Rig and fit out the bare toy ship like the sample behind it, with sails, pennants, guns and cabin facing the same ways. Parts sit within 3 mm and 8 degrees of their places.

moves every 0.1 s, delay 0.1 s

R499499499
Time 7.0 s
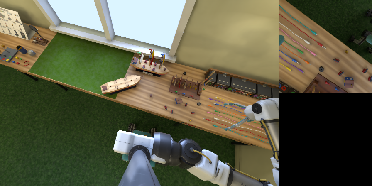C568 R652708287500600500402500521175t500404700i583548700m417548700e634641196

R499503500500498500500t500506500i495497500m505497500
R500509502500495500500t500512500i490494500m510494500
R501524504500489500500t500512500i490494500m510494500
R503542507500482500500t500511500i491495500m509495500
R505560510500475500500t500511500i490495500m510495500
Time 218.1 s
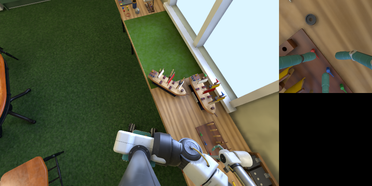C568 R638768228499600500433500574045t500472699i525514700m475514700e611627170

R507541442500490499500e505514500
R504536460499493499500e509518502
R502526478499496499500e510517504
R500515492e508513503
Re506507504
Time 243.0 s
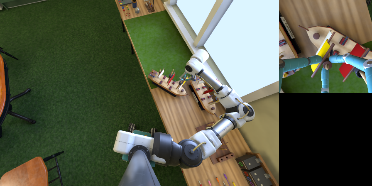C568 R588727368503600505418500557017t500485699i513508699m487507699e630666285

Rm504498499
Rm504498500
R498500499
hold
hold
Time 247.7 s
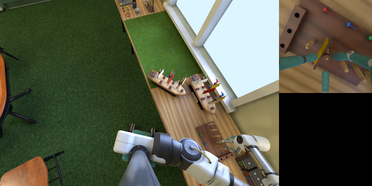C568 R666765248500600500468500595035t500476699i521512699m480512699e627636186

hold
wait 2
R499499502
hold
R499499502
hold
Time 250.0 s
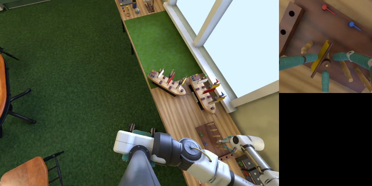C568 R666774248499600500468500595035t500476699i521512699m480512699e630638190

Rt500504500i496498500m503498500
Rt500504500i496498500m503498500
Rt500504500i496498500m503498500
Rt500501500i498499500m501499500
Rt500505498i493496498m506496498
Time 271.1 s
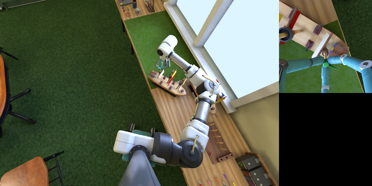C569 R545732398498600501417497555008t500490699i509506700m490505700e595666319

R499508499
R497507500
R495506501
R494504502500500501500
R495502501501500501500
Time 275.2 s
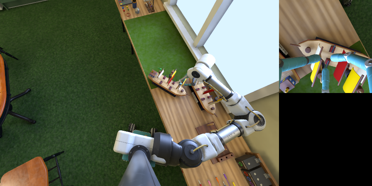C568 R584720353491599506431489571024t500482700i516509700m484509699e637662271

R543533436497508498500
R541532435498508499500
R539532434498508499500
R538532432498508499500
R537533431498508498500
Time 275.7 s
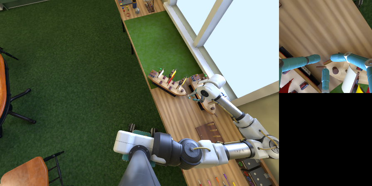C568 R602734328493600504439492579024t500482700i516509700m484509699e644659241

R535533431498508498500
R534532431498508498500e489471433
R532532430498508499500e485471436
R531532429499508499500
R529533428499508499500
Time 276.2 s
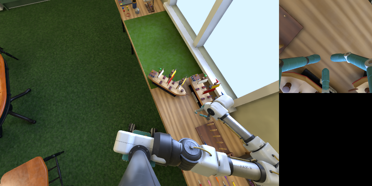C568 R617747301496600502448496585024t500482700i516509700m484509699e641649214

R529533427499508498500
R528533428498508498500
R528534428498508498500e480476466
R528537429498508498500
R527539431499508498500
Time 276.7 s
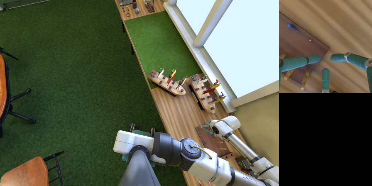C568 R628760276497600501457498590024t500482700i516509700m484509699e633637196

R525542435499507498500
R523544441499506498500
R516541456499504499500e503507501
R510533472499503499500
R504521487
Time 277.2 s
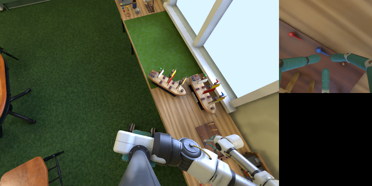C568 R640778248499600500466500594024t500482700i516509700m484509699e630633191

hold
hold
hold
hold
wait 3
R498499502
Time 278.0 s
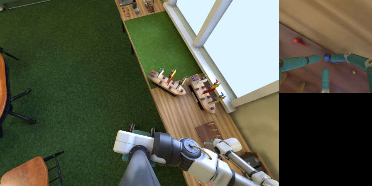C568 R641784245500600499468501595024t500482700i516509700m484509699e631636192

hold
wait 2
R499499500
hold
R499501500
R499507500501500500500
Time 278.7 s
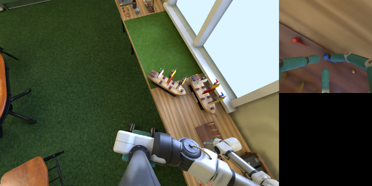C568 R641784245500600499468501595024t500482700i516509700m484509699e631636192

R499515500
R499521500
R499523500
R498517500
hold
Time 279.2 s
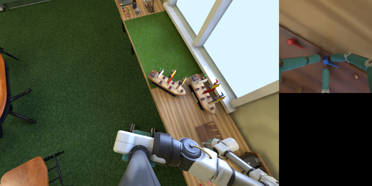C568 R641790245500600500468500595024t500482700i516509700m484509699e633640195

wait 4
R499499500
R499499499
hold
hold
Rt500502501i498499501m502499501
hold
hold
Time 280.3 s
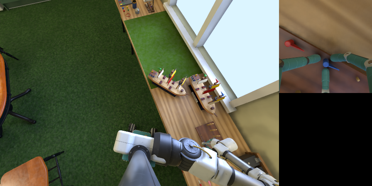C568 R641792245500600500468500595023t500483700i516509700m485509700e634641196

Rt500503500i497499500m502499501
Rt500504499i496498499m502498500
Rt500504499m503498499
Rt500504499i497498499m504498499
Rt500503500i497499500
Rt500503500i497499500m502499500
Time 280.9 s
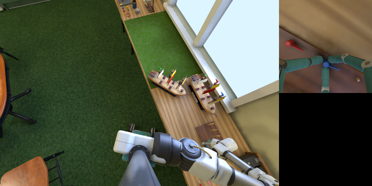C568 R641792245500600500468500595012t500488700i511506700m489506700e634641196

Ri497499500m503498500
Rt500504499i497498499
Rt500504499i496497499
Rm504497499
Ri496497498
R499495500
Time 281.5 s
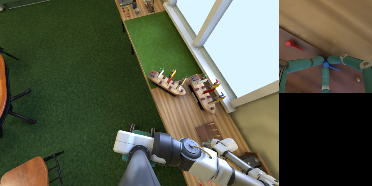C568 R641792245500600500468500595008t500491700i509505700m490506701e634641196

R499487500
R497475505e493489490
R492464515500498500500e492485489
R486456529500496500500e493488491
R480452544500493500500e497493497
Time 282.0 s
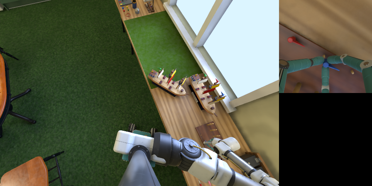C568 R640784247500600500467500594008t500490700i509505700m490505701e632638194

R476451555500492500500
R473453561500491500500
R471455563500490500500
R470457565500490500500
R470458566500490500500
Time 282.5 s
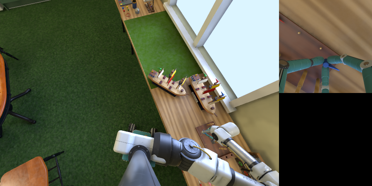C568 R630766269500600501456499590008t500490700i509505700m490505701e633637195

R470459567500490500500
R470460567500490500500
R470460567500490500500
R470461567500490500500
R470461567500490500500
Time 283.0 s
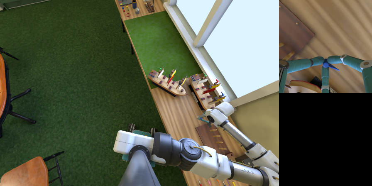C568 R619750296500600500444500583008t500490700i509505700m490505701e640646209

R470462567500490500500
R469462568500490500500
R469462568500490500500e503520572
R469462567500490500500e498515574
R469461567500490500500e494509573
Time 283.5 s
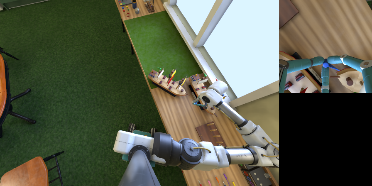C568 R609737320500600500434500576008t500490700i509505700m490505701e644658236

R469462567501490500500e489506573
R469463567501490500500e484504573
R469464567501490500500e479501573
R469465567501490499500e475498571
R469467565501490499500e472494567
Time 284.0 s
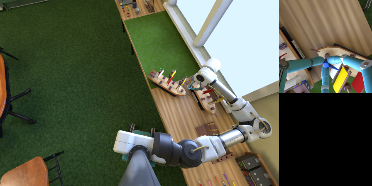C568 R596721350500600500424499565008t500490700i509505700m490505701e639661266

R473474556501491499500
R479483542501493500500
R487491526
hold
R497497504
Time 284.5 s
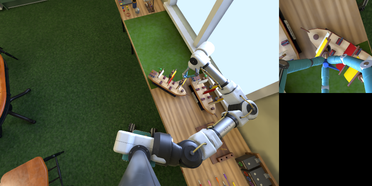C569 R588714368500600501418500557008t500490700i509505700m490505701e630659287

hold
hold
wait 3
R499499498
hold
hold
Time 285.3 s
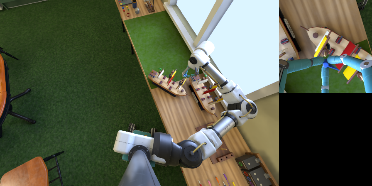C568 R588713369500600501417499556008t500490700i509505700m490505701e629659288

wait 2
R498504498500500498500
R498510497501500497500
R498515497502500496500
R498516497503500496500
R498515498
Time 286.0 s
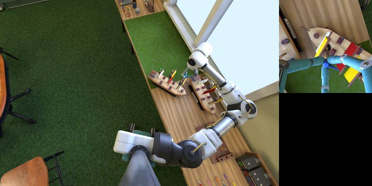C568 R588716369502600502418501557008t500490700i509505700m490505701e629660288

R498513499
R496510501
R493507502
R492505503
R493503502501500500500
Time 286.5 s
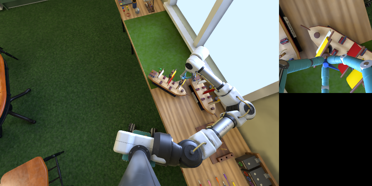C568 R587722369504600504417502556008t500490700i509505700m490505701e629663288

R496501501502501501500
R499500499502501503500
R501499497503500504500
R503499496504500505500
R503499496504500506500
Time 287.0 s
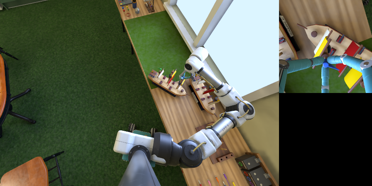C568 R586723369502600506418499557008t500490700i509505700m490505701e630664287

R504499496504500505500
R502499497503500504500
R500500498
hold
hold
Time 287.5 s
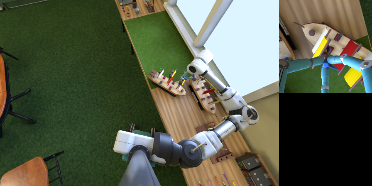C568 R587723369496599510418491557008t500490700i509505700m490505701e633664281

hold
R499499499t500501500i497498499m503498499
R500499498t500501500i499499500m501499500
Rt500499500i501500500m499500500
R500499498i501501500m499501500
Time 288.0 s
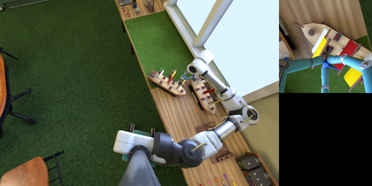C568 R587723369496599511418490557009t500490700i510505700m490505701e633664281

R500499498t500498500i502501500m498501500
R500499498t500497500i502502500m498502500
Rt500494500i505503500m495503500
R500497498t500493499i505503499m495503499
R500489499i504502500m497502499
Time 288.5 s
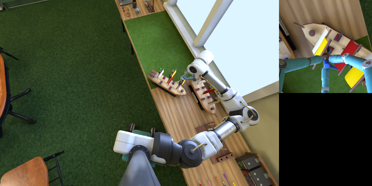C568 R588723368496599511418490557019t500485700i514508700m486508701e633664281

R501481497
R506476488500501500500
R514478476499503500500t500501500
R525489458498506500500
R534502444498508500500e524491439
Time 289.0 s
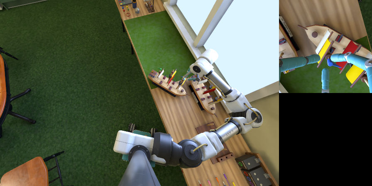C568 R591717364496599510419491558025t500481699i516509700m484509700e635662278

R540514435498509500500
R542521432498509500500
R542526432498509500500
R541529432497509500500
R540530432497509500500
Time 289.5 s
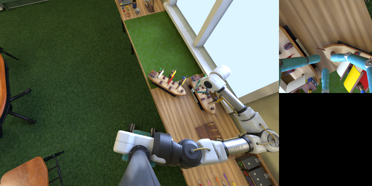C568 R607724339497600509427492568024t500482699i516509700m484509700e643659252

R538530431497509500500
R536530430498509500500
R534531429498509500500
R532531428498510500500e486474430
R531531428498510500500e482474435
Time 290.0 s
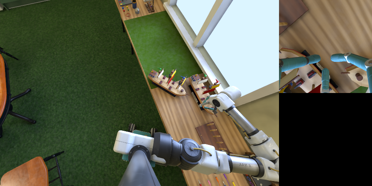C568 R622736312497600506436494577024t500482699i516509700m484509700e643652222

R528531427498510499500e479473438
R526531425498509499500e477472446
R523530424498509499500e475472450
R521530424498509500500e474472454
R519531423498509500500e474474460
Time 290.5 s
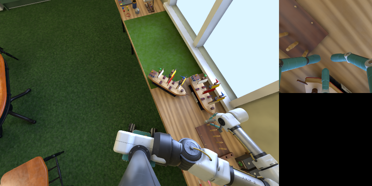C568 R634749283498600504447496585024t500482699i516509700m484509700e635641198

R518530423498509499500e474476464
R516531423498509499500e476479470
R515532423498509499500e479482476
R514534424498509499500e482487480
R514537426498509499500e487493485
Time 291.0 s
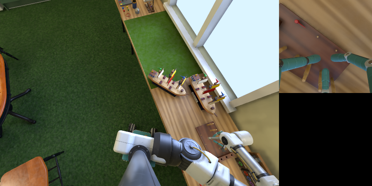C568 R642762253499600501458498591024t500482699i516509700m484509700e625631184

R513541430498508499500e493500491
R512544437498507499500e500507497
R508540453499505499500e505513502
R505533471499504499500e507515503
R501521486
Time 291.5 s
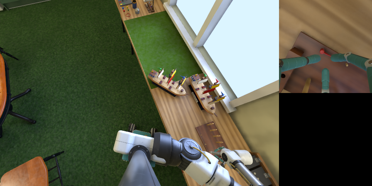C568 R647779228500600500467500594024t500482699i516509700m484509700e621631180

R500510495
R499503499500500500500
hold
hold
hold
